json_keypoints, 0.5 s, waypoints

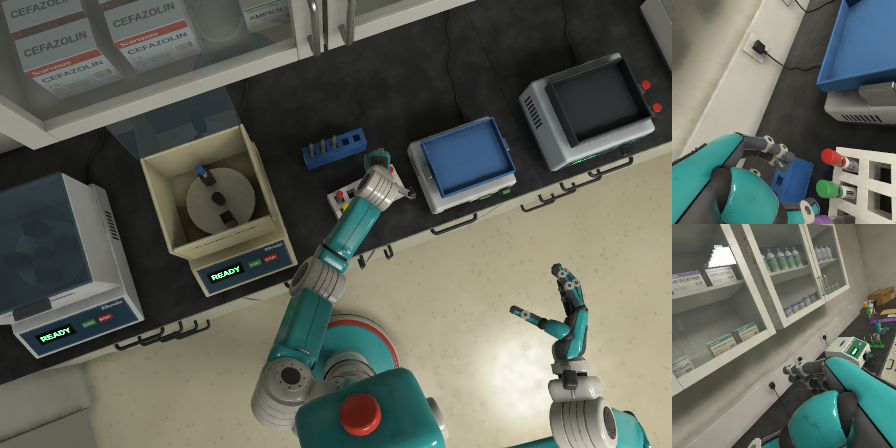R 309 -90 565, 38 90 -23, 92 -39 1, 63, tips 10 -8 81, 14 69 82, 3 70 83, -8 70 80, -19 69 68. L 484 168 146, 0 0 -100, -95 -31 0, 31, tips 10 -10 82, 16 -51 83, 4 -51 83, -6 -26 44, -14 -26 39. Camera 177 133 1251, 15 6 -99, 42 -91 0
{"right": {"points": [263.2, -197.7, 593.6, 270.2, -74.1, 564.8, 347.1, -106.3, 566.0], "thumb": [9.8, -7.6, 81.3], "index": [13.9, 69.4, 82.1], "middle": [2.6, 69.8, 82.7], "ring": [-8.3, 70.1, 80.3], "little": [-18.6, 68.6, 67.6]}, "left": {"points": [484.6, 168.2, 266.5, 459.9, 159.6, 146.6, 508.8, 175.6, 146.4], "thumb": [10.4, -9.9, 82.1], "index": [15.8, -51.2, 83.0], "middle": [4.3, -51.3, 82.9], "ring": [-6.3, -26.3, 43.8], "little": [-14.1, -25.7, 39.1]}}

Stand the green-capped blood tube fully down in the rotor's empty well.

{"right": {"points": [263.4, -197.6, 593.1, 270.4, -74.1, 564.2, 347.3, -106.3, 565.4]}, "left": {"points": [482.0, 168.4, 247.0, 461.1, 161.4, 127.0, 502.9, 175.5, 127.0], "thumb": [10.4, -14.9, 81.1], "index": [15.8, -48.2, 83.0], "middle": [4.3, -48.3, 81.9], "ring": [-6.3, -26.3, 43.9], "little": [-13.6, -26.3, 39.4]}}
